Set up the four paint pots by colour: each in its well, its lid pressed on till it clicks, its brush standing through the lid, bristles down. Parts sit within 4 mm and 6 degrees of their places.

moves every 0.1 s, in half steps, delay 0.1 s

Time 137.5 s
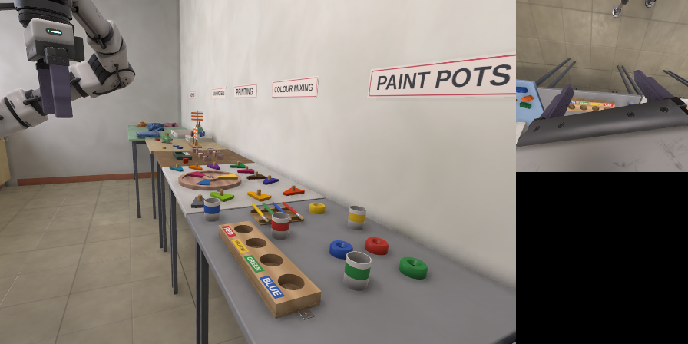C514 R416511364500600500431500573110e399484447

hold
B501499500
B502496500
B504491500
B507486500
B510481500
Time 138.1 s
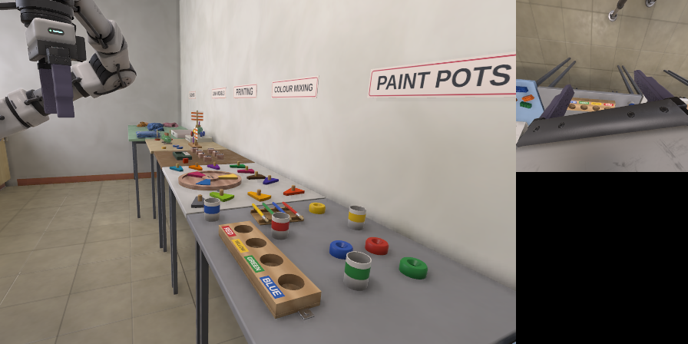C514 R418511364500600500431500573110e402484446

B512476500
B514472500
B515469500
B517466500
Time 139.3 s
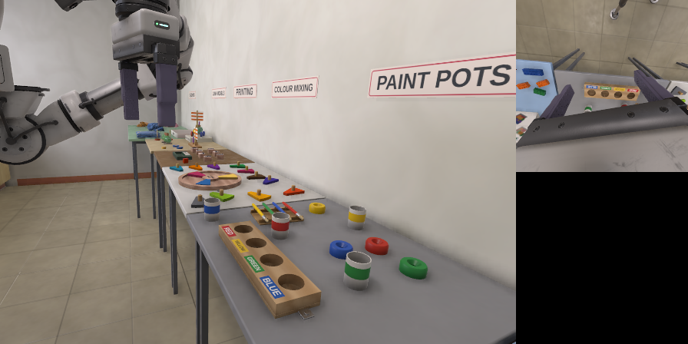C514 R464511346500600500431500573110e450484428

B523453500
B523454500
B522456499
B521458499
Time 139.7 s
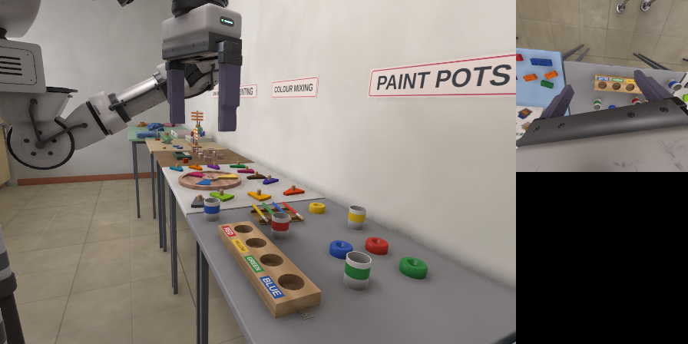C514 R484511339500600500431500573110e469484421

B519460500
B518463500
B517467500
B515471500
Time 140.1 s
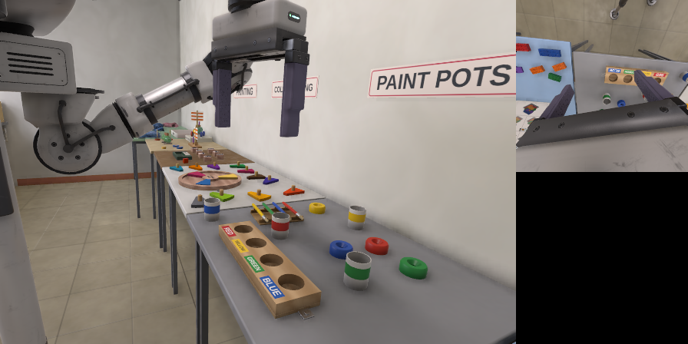C514 R500511333500600500431500573110e485484415

B513475500
B511479500
B508483500
B506488500
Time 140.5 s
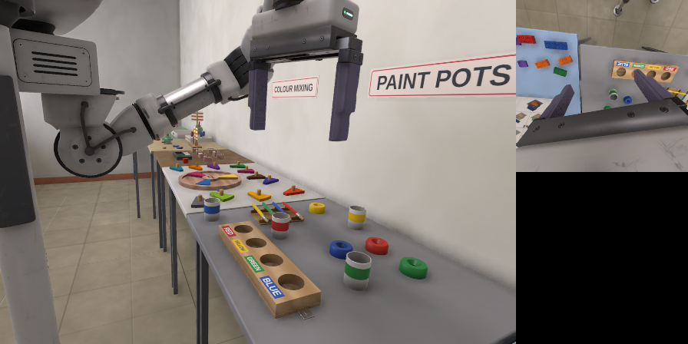C514 R511511329500600500431500573110e494484411

B503493500
hold
hold
hold
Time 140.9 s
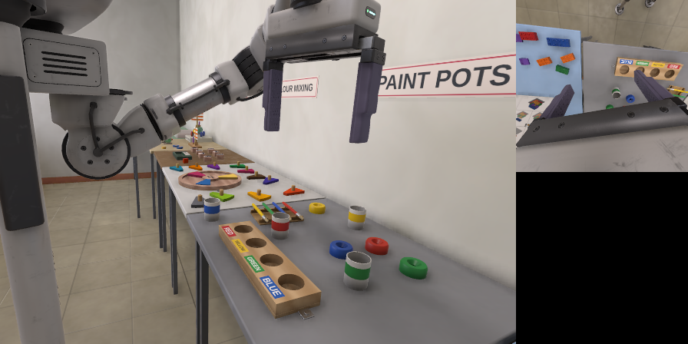C514 R513511328500600500431500573110e496484411

hold
hold
R507510507500498500470
R515520517500496500500
R527538533500492500500
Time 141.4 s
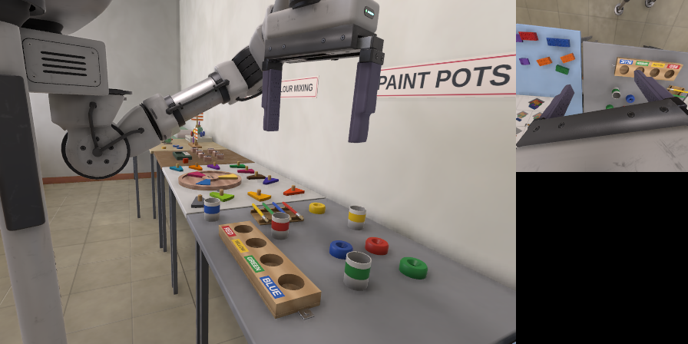C514 R514512329500600500431500572110e496485412

R538550543500490500500
R547566556500488500500
R554574564500486500500
R556578566500484500500
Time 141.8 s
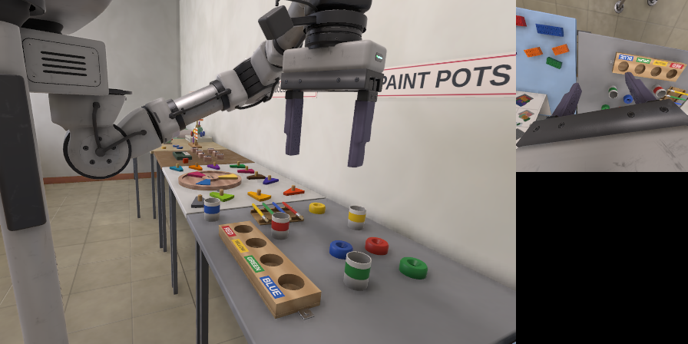C514 R522523338500600500426500567080e495492421

R556578566500484500500
R556578566500486500500
R558580568500486500500
R558580568500484500500
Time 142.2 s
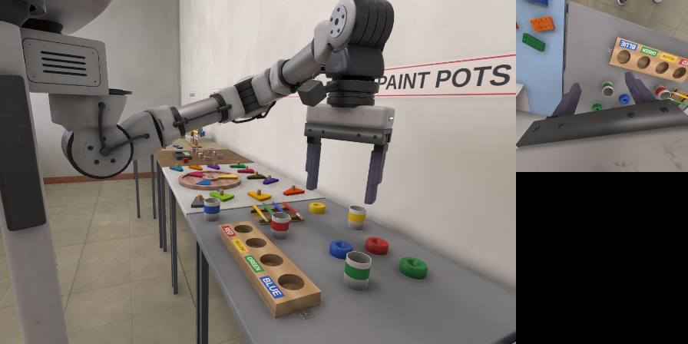C514 R531537350500600500420500560080e494499429

R558578566500484500500
R556578566500484498500
R556576564500486498500
R549572559500486498500
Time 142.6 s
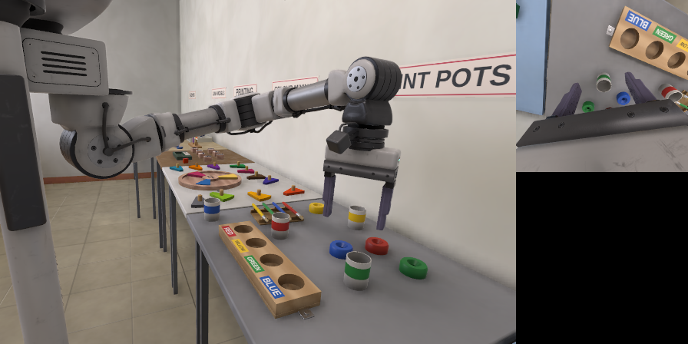C514 R543553363499600500414500551080e491508436

R541562547500488500500
R527548533500492500500
R517534519
R507518507
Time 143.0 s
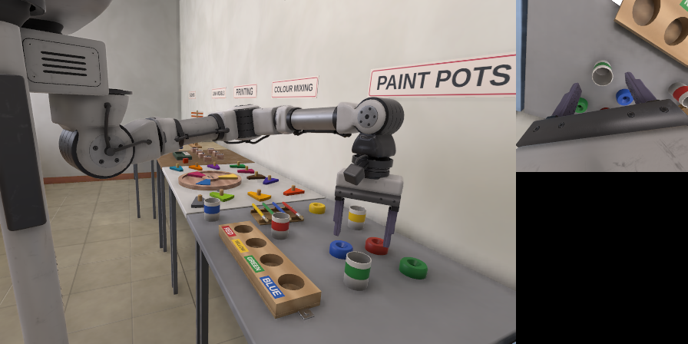C514 R551567374499600500410499544080e490516439

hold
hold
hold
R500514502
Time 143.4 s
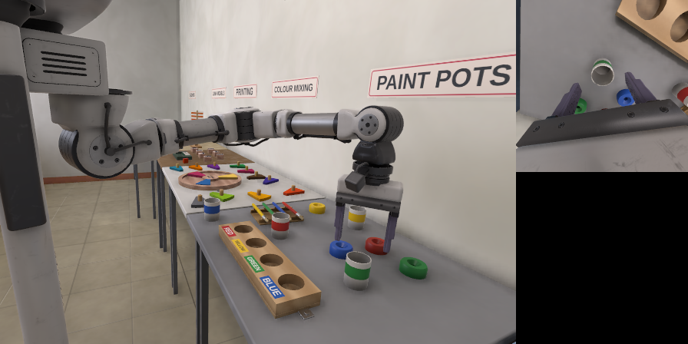C514 R552568374500600500410500544080e490516439

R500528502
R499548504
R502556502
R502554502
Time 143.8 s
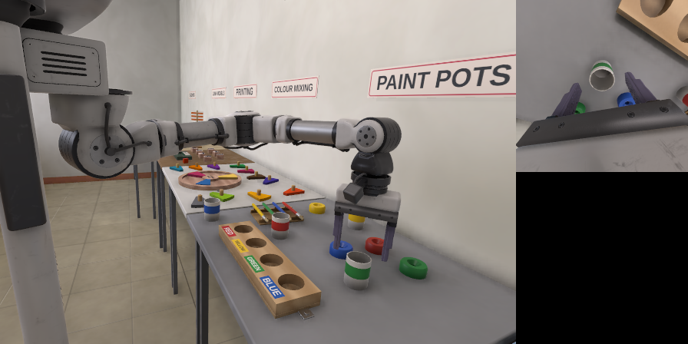C514 R552576375500600500410500543080e490520440

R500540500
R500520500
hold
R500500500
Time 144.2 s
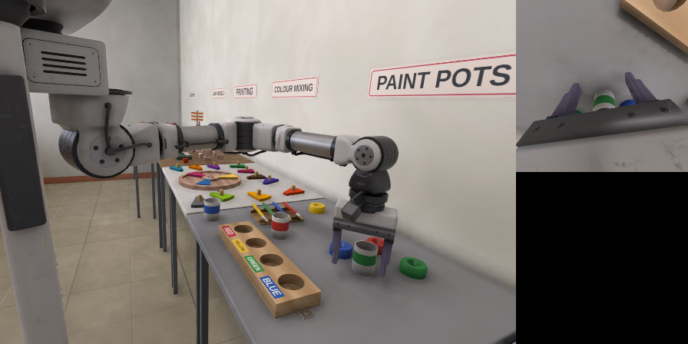C514 R552581375500600500410500544080e490523440

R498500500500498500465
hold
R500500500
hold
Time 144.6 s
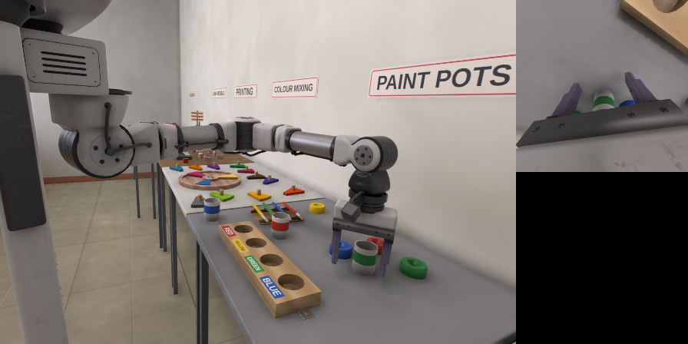C514 R552581375500600500410500543080e490523440

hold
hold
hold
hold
